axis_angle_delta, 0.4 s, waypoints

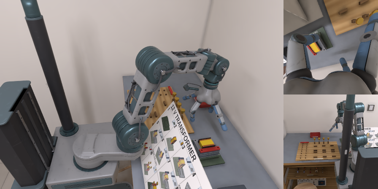R 576 86 169, -1 -2 -100, 92 39 -2, 101, tips 0 -60 157, 124 0 138, 0 60 157, -124 0 138. Base. Camera 186 -508 764, 13 79 -60, 99 -15 2

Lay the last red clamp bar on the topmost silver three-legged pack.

position: -0.9 17.0 0.6; rotation: 0.03 0.02 1.00 28.2; thumb: 0.0 0.0 0.0; index: 0.0 0.0 0.0; middle: 0.0 0.0 0.0; ring: 0.0 0.0 0.0
base: 0.0 0.0 0.0
